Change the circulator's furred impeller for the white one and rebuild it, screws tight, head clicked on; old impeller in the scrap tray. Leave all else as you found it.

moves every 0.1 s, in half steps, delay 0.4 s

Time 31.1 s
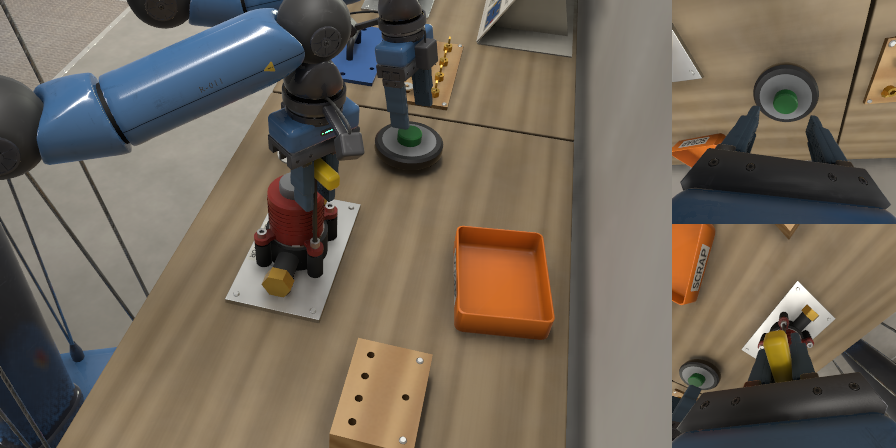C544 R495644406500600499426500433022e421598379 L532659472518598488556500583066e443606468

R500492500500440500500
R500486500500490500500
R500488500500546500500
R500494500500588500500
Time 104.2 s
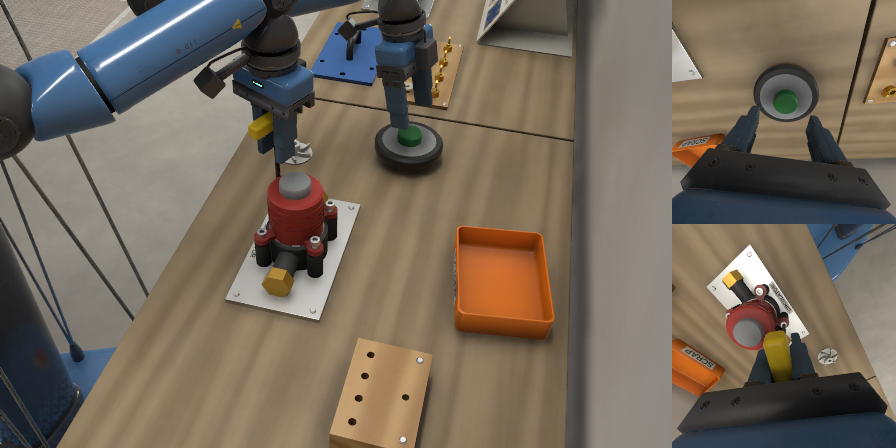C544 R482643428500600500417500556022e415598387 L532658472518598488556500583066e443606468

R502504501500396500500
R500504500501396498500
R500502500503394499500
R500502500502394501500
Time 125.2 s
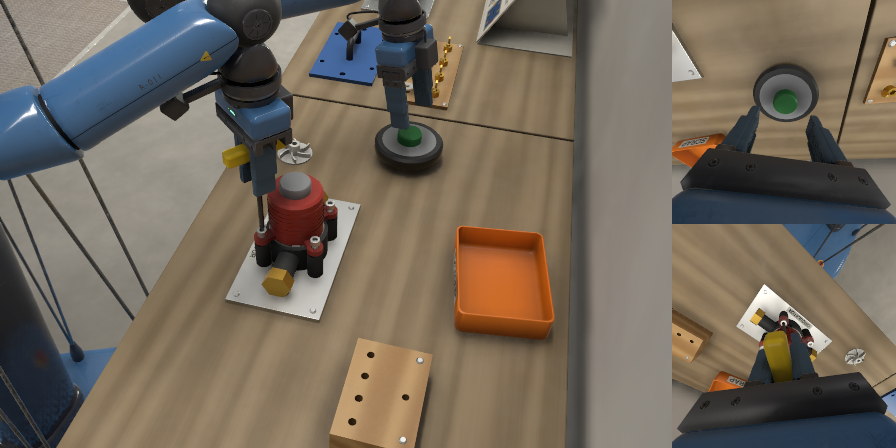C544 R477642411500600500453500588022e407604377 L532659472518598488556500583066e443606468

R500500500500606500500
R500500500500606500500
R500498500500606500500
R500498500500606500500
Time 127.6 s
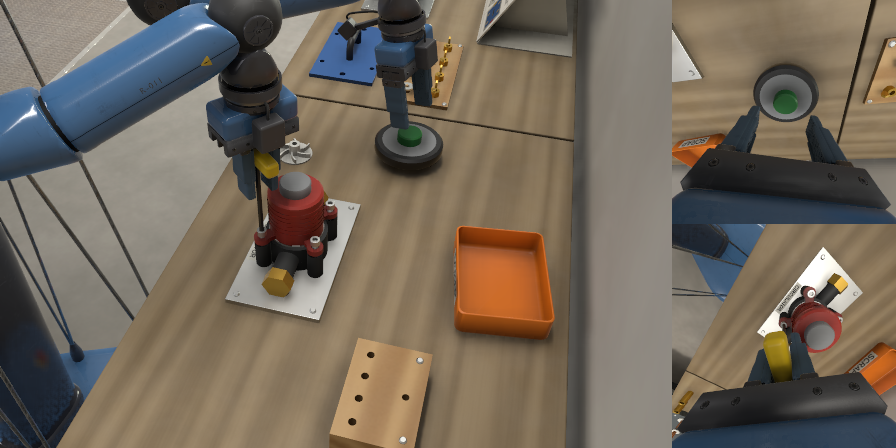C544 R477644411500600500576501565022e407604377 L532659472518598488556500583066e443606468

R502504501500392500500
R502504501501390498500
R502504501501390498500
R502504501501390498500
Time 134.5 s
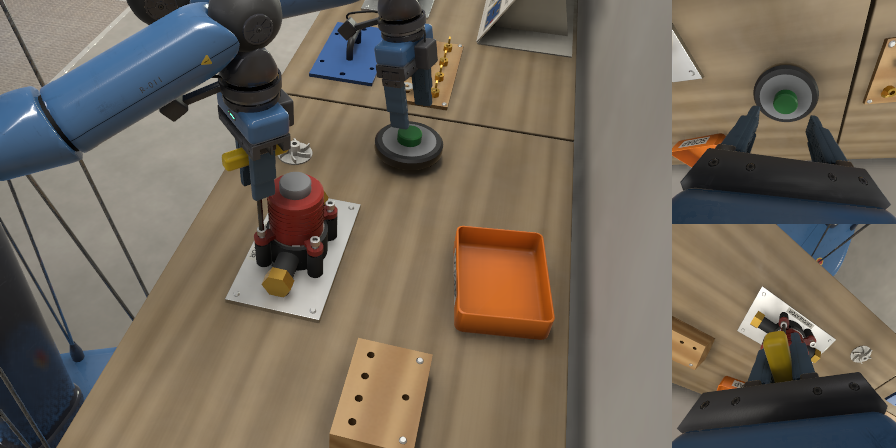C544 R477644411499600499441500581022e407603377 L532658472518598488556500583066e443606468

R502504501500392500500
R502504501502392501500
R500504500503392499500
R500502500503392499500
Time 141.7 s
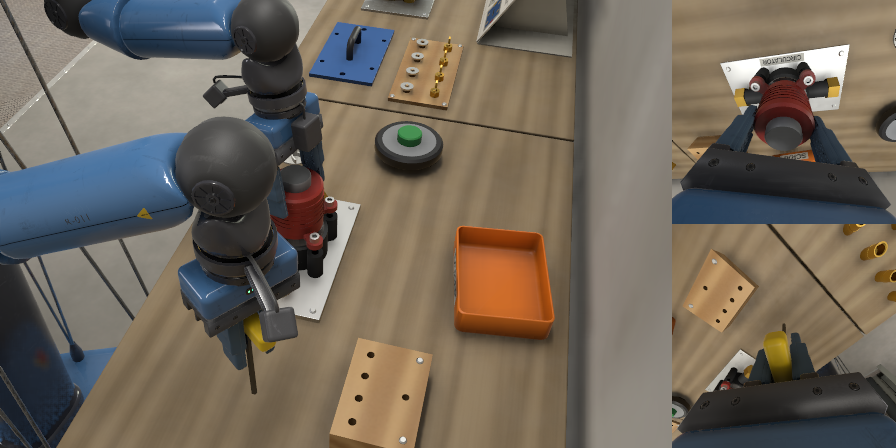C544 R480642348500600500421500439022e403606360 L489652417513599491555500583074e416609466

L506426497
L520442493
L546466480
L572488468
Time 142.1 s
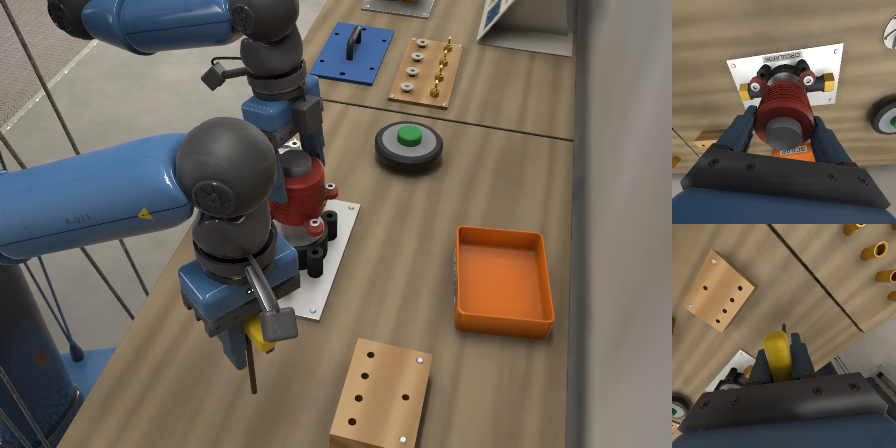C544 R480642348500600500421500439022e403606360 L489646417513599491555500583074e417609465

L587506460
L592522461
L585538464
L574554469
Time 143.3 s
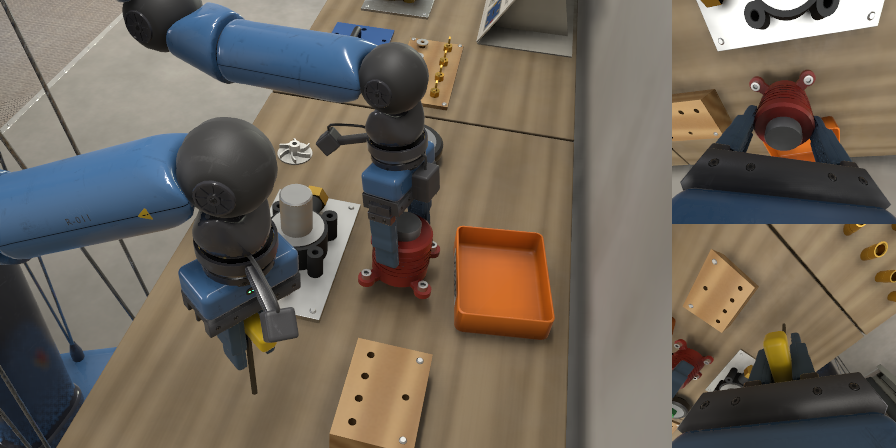C544 R480642348500600500421500439022e403606360 L523661402513599491555500583074e447603448

L497500501
hold
hold
hold
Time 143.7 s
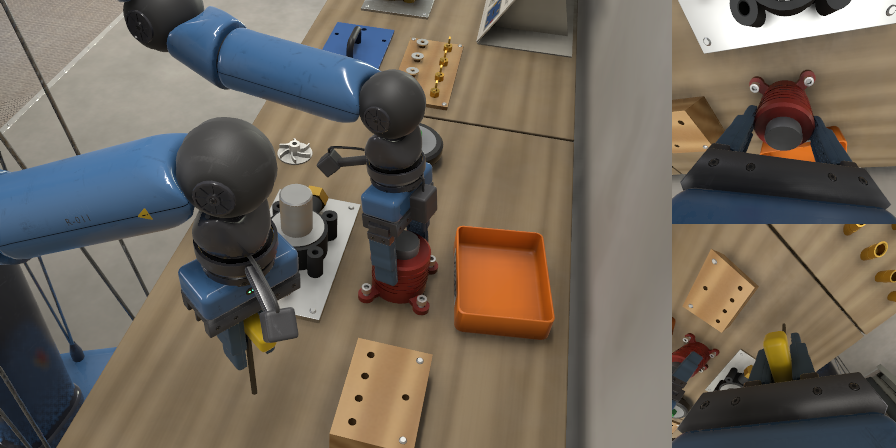C544 R480642348500600500421500439022e403606360 L524668402513599491555500583074e447603448

L497500501500500500521
hold
hold
hold
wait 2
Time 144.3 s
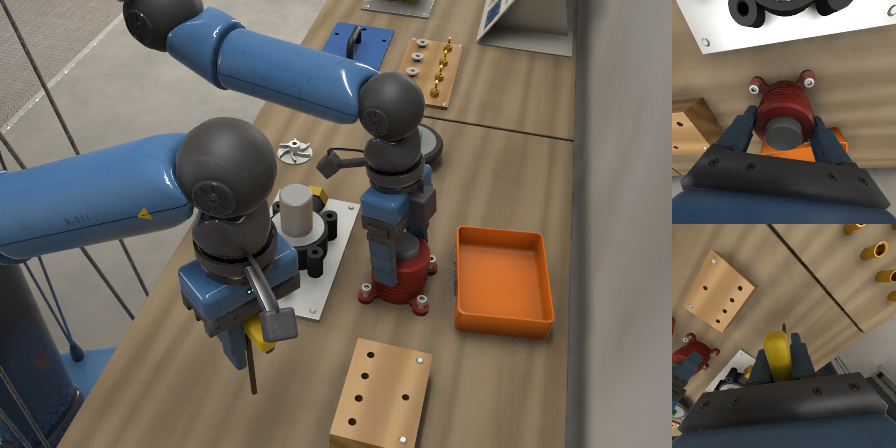C544 R480642348500600500421500439022e403606360 L524668402513599491555500583074e447603448

hold
L500500500
hold
hold
L500494500
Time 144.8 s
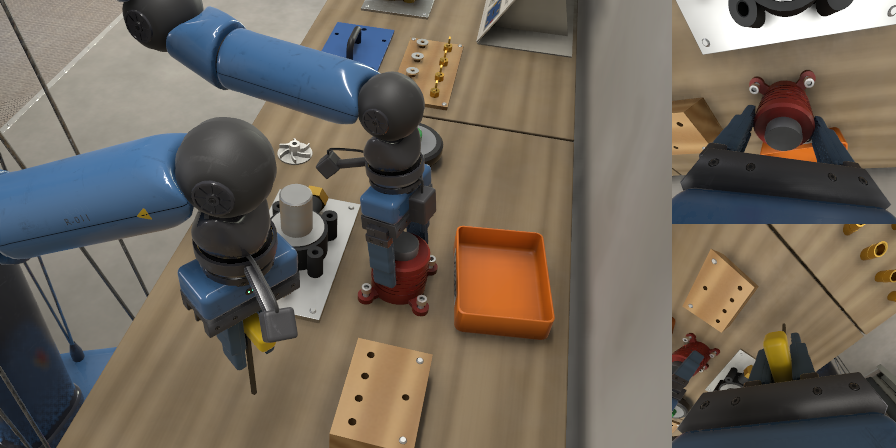C544 R480642348500600500421500439022e403606360 L523668402513599491555500583085e447603448

L500482500
L500466500
L497448501
L495444501
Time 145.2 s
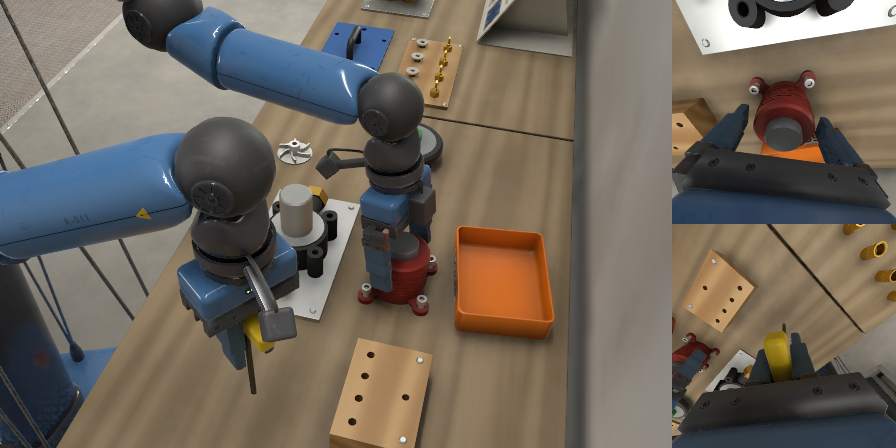C544 R480642348500600500421500439022e403606360 L523668402513599491555500583094e447603448

L488452505
L471462514501500503500
L444470525504500505500
L423478534504500505470
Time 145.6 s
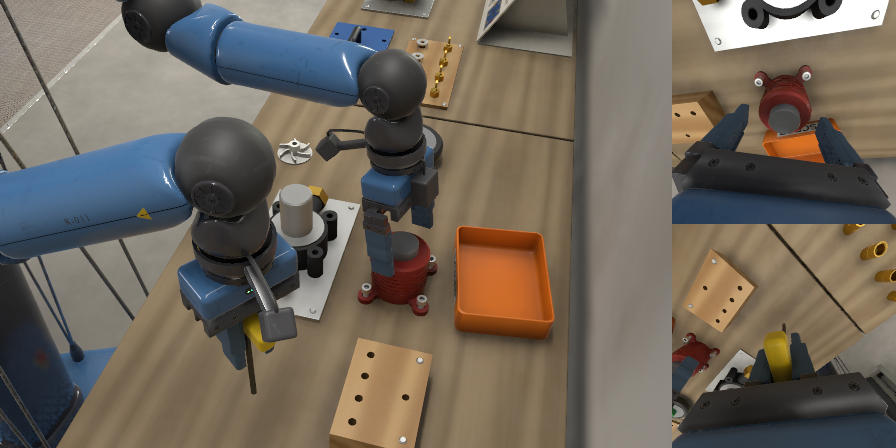C544 R480642348500600500421500439022e403606360 L523659402513599491555500583094e447603448

L411482539503500506500
L408484539505500507500
L412486537505500507500
L424492532505500507500
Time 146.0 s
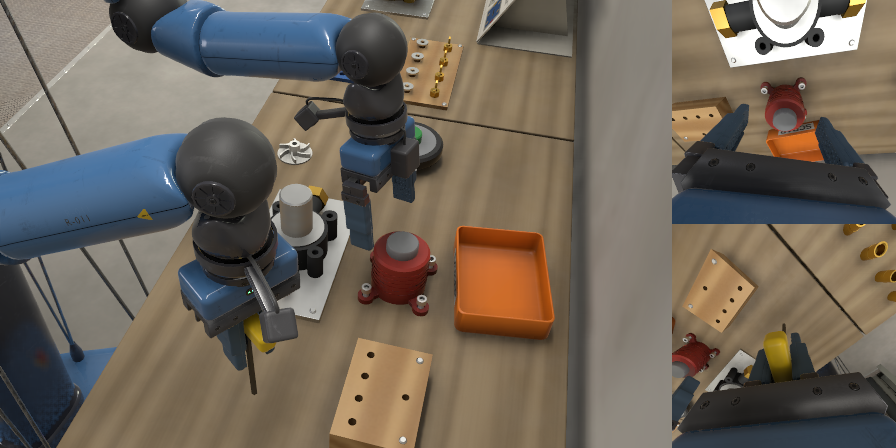C544 R480642348500600500421500439022e403606360 L514651406511599493555500583094e442605450

L442500524
L464506514502500504500
L484508507
L494506503
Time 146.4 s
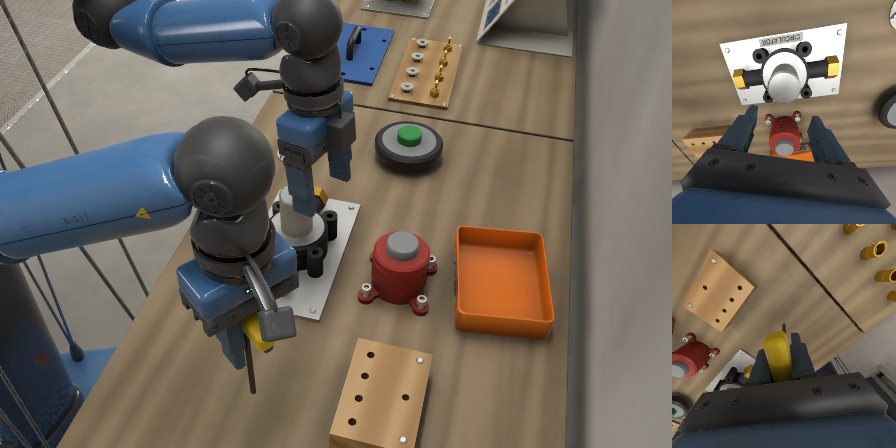C544 R479642348500600500421500439022e403606360 L495648414507600496555500583065e428608458

hold
L500500500
hold
L500500500
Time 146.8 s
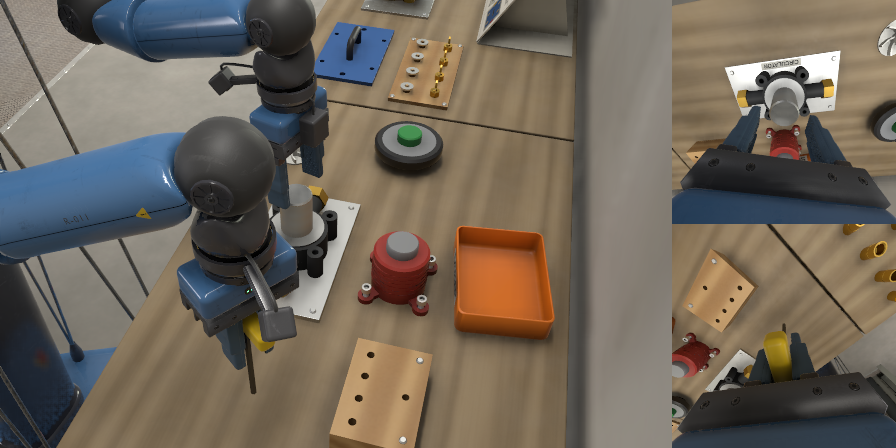C544 R480642348500600500421500439022e403606360 L488649417505600497555500583064e422609462

L500506500
L500514500
L500524500
L500532500
L500528500
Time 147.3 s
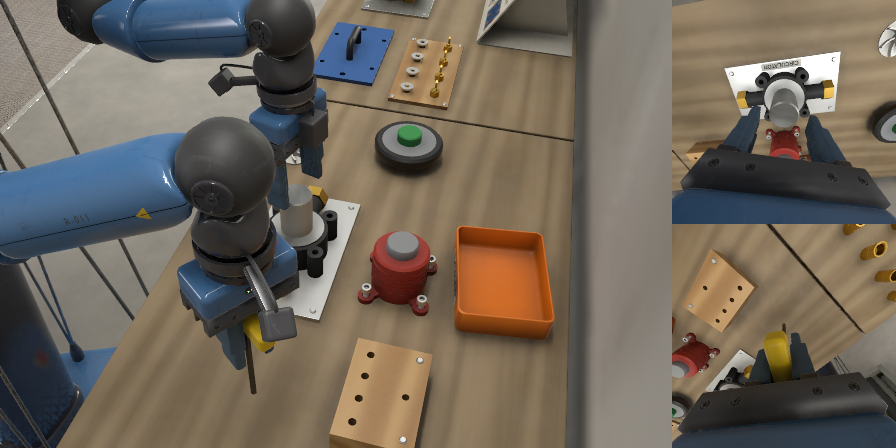C544 R480642348500600500421500439022e403606360 L488649417504600497555500583064e421609462

L499518502
L500508500
hold
hold
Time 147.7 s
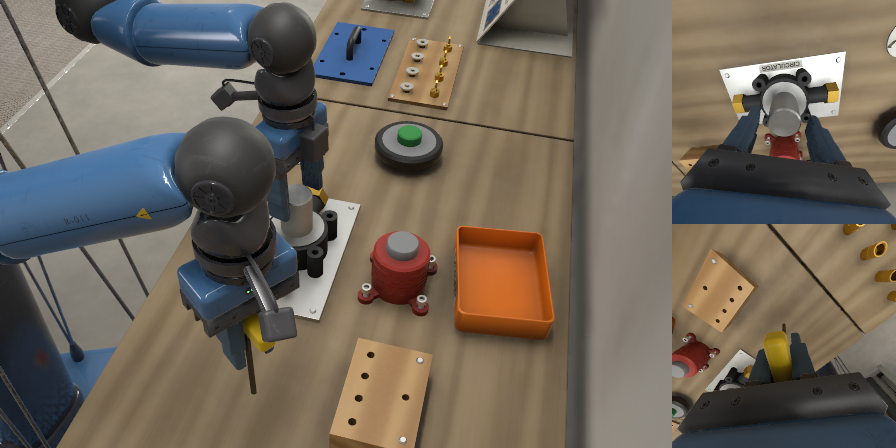C544 R480642348500600500421500439022e403606360 L488655417504600497555500583064e421609463

L500500500500500500460
L500500500500500500460
L500500500500500500460
hold
L499500502500500500460
L499500502500500500490
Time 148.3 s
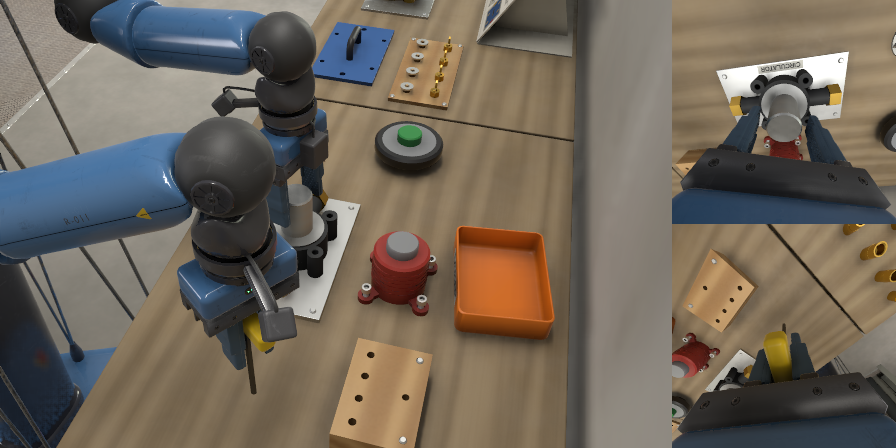C544 R480642348500600500421500439022e403606360 L488657417504600497555500583064e420609463

L500500500500500500490
L500500500500500500490
hold
hold
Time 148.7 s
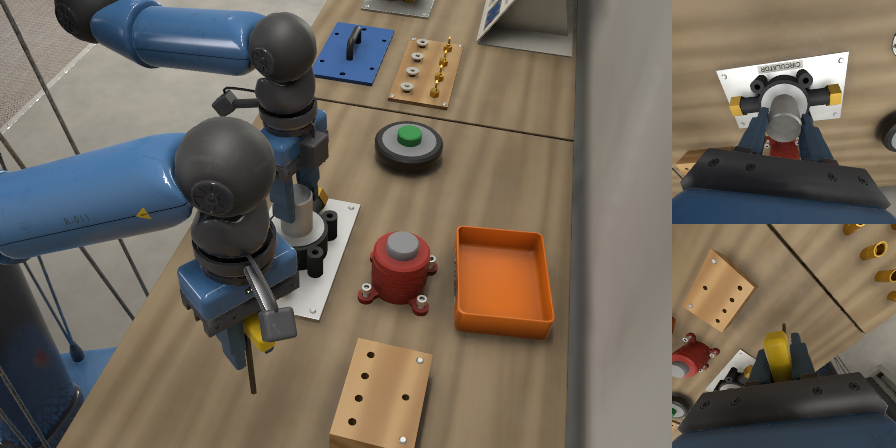C544 R480642348500600500421500439022e403606360 L488657417504600497555500583043e420609463

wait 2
L500498500
L498488499
L498474499
L500454500
L500436500
L501438503
L500452507
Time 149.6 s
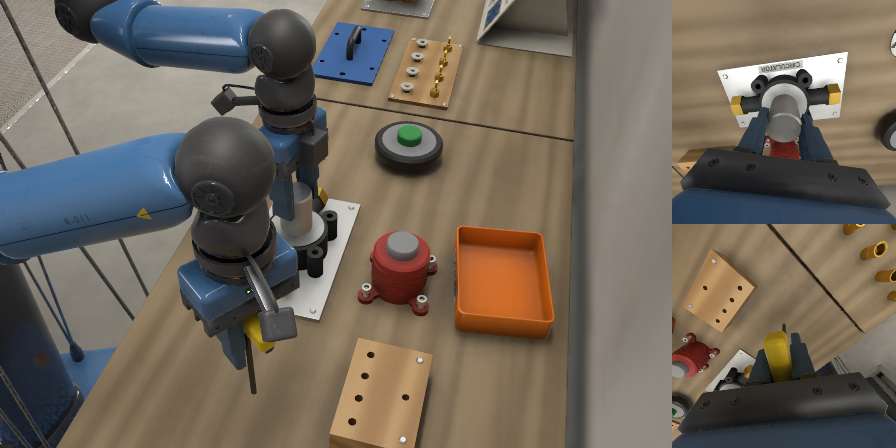C544 R480642348500600500421500439022e403606360 L488655417504600497555500583043e420609463

L509474521
L518496541
L525518561
L530532575
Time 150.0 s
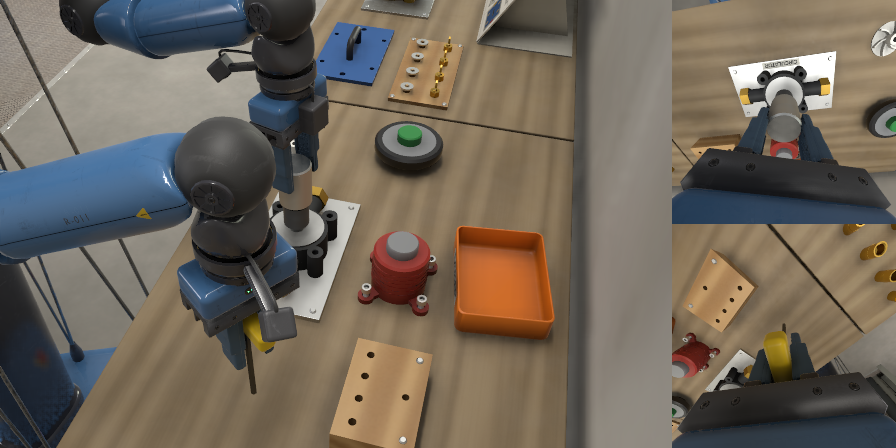C544 R480642348500600500421500439022e403606360 L488645417505600497555500583043e422609462

L533540583
L536542585
L534548582
L532554576
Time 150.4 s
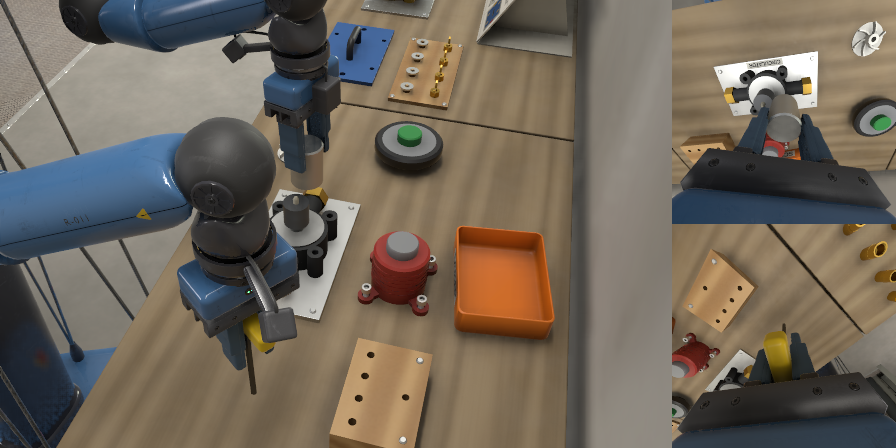C544 R480642348500600500421500439022e403606360 L492643426504600497555500583043e422609463

L527562562
L520566546
L511556525
L502540508
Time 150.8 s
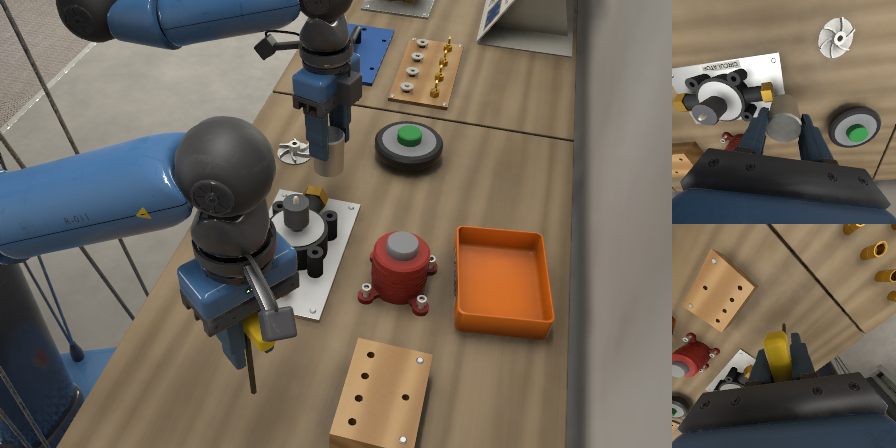C544 R480642348500600500421500439022e403606360 L500654446504600497555501583043e421609464

L499524502
L498512499
L500504500
hold
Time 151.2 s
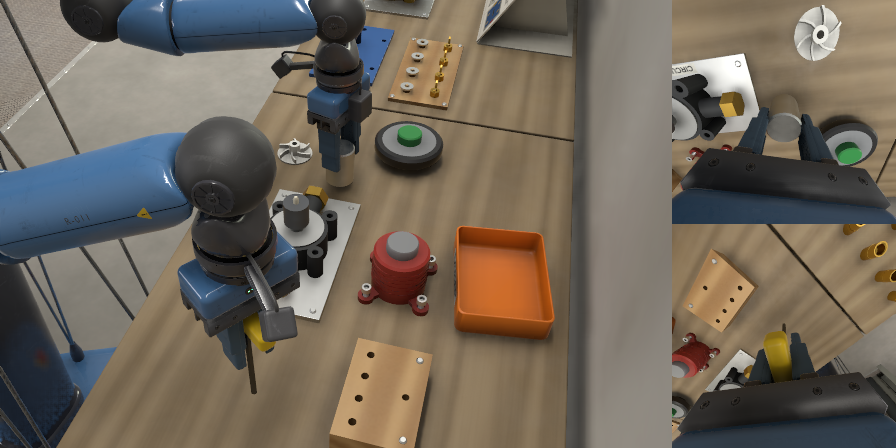C544 R480642348500600500421500439022e403606360 L504667454504600497555500583043e422609464

hold
L500502500500500500521
hold
hold
hold
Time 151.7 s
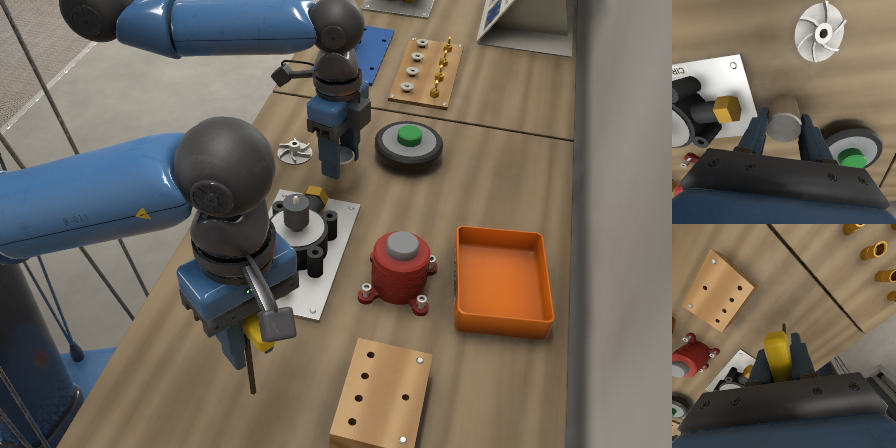C544 R480642348500600500421500439022e403606360 L504670454504600497555500583043e422609464

hold
hold
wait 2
L500494500
L500484500
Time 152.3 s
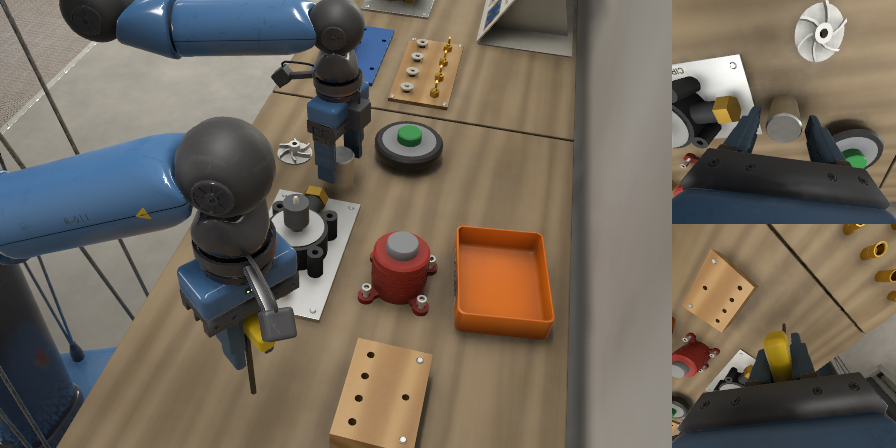C544 R480642348500600500421500439022e403606360 L504670454504600497555500583064e422609464

L500470500
L500456500
L494452490
L487456474
L479464453501500503490
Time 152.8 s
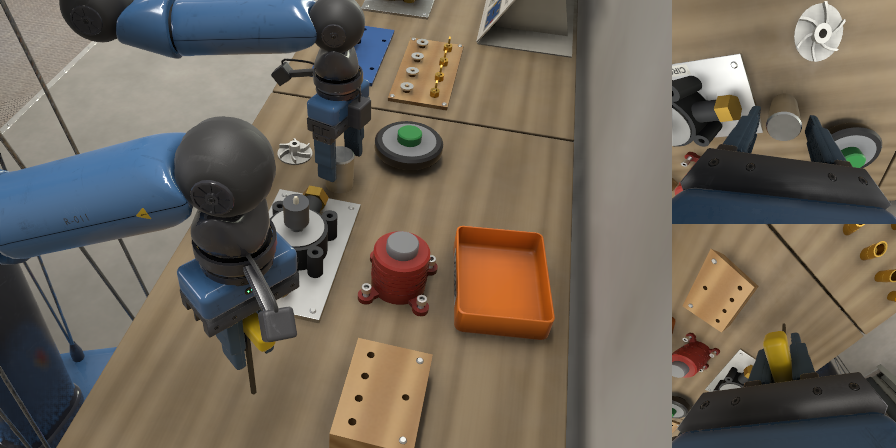C544 R480642348500600500421500439022e403606360 L504669454504600497555500583064e422609464

L471470430
L466472416501500503500
L461474411502500504500
L462476414
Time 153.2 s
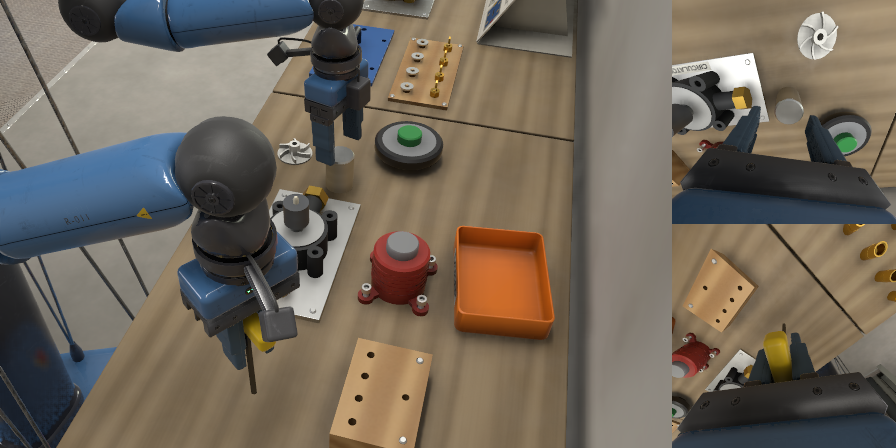C544 R480642348500600500421500439022e403606360 L502659452504600497555500583064e421609464

L465478417500502504500
L471484430
L479494449501500503500
L485502466
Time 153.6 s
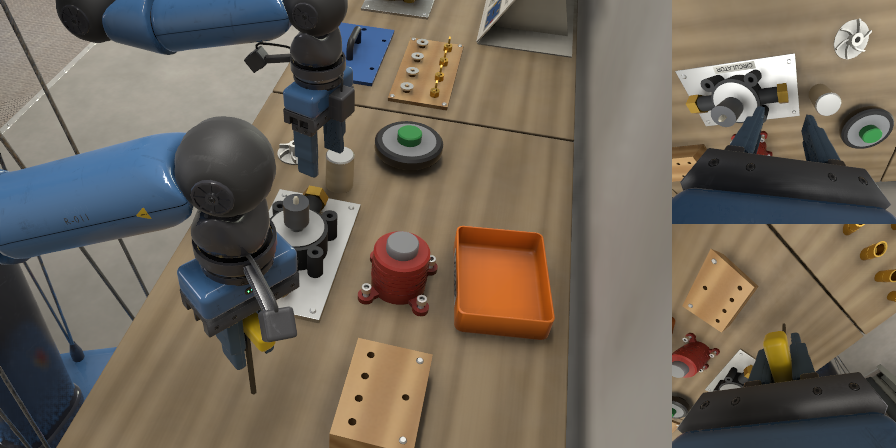C544 R480642348500600500421500439022e403606360 L495653434503600499555499583054e421609463

L494506483
L499506495
hold
hold
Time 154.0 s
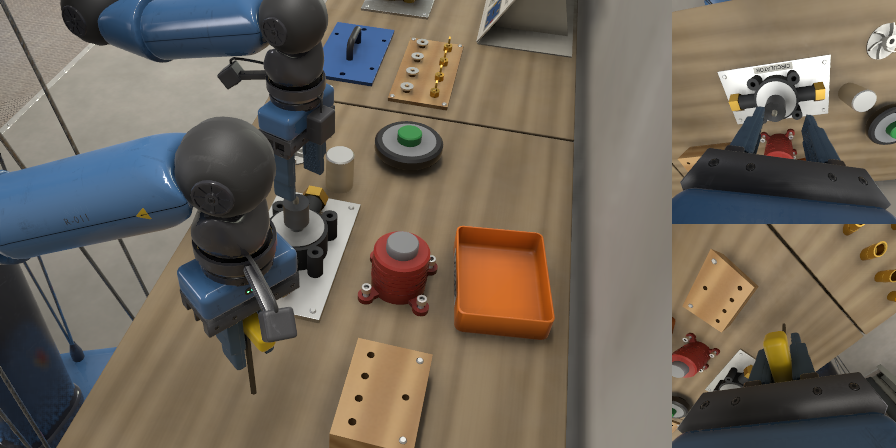C544 R480642348500600500421500439022e403606360 L489649420501600500556500583054e423609461

hold
L499512502
L500526500
L500536500
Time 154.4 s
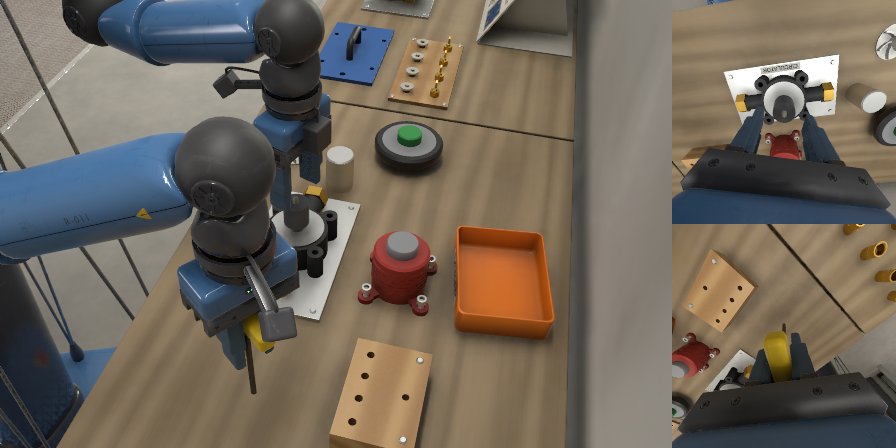C544 R480642348500600500421500439022e403606360 L488651417500600500556500583054e424609461

L498540499
L499532502
L500518500
L500506500
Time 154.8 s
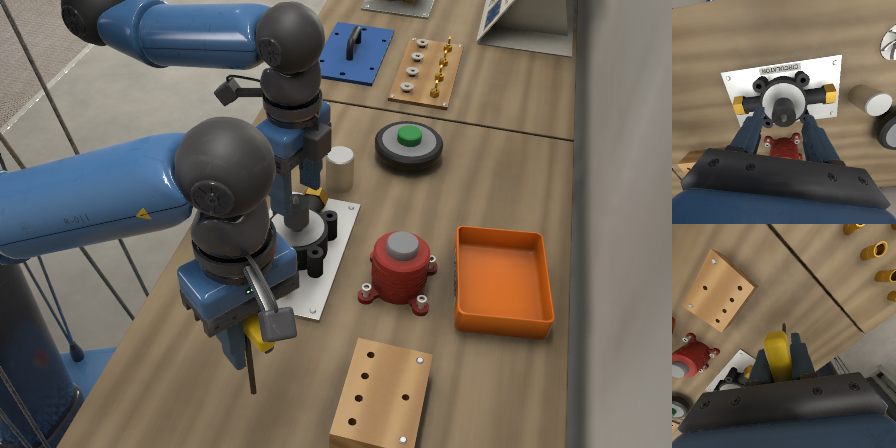C544 R480642348500600500421500439022e403606360 L488654417500600500556500583054e423609461

hold
L500500500500500500460
L500500500500500500460
L500500500500500500460
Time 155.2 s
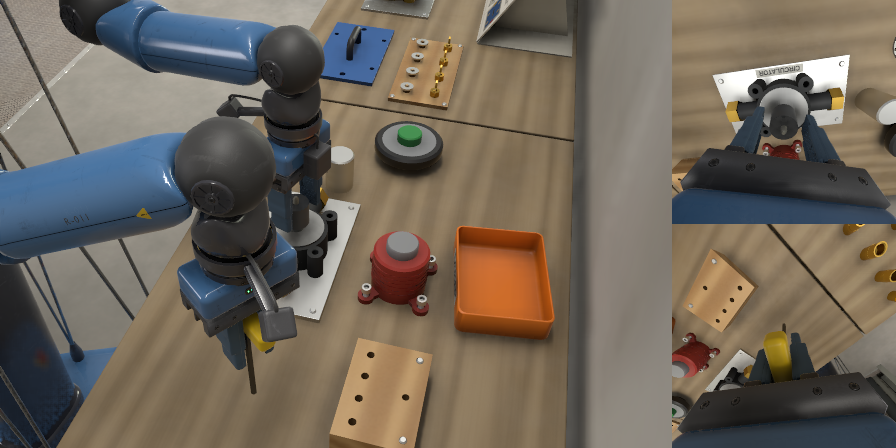C544 R480642348500600500421500439022e403606360 L488660417500600500556500583054e422609462

L500500500500500500460
L500500500500500500465
hold
hold
hold
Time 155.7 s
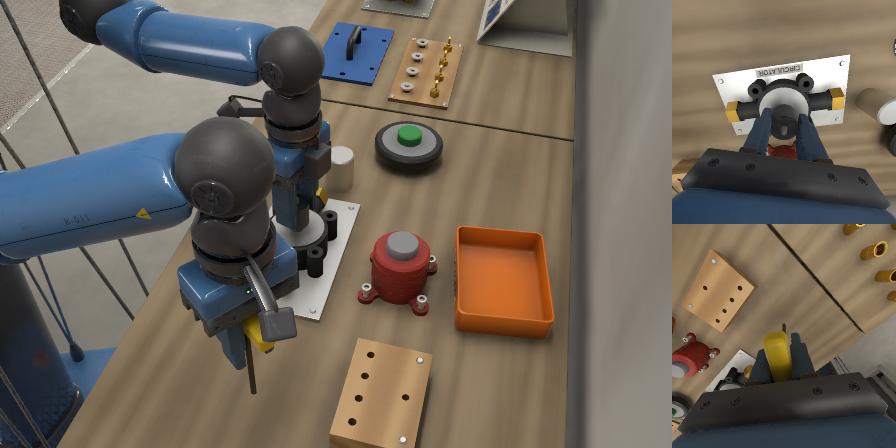C544 R480642348500600500421500439022e403606360 L488661417500600500556500583036e422609462

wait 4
L499496502
L499488502
L500474500
L500452500
L499438502
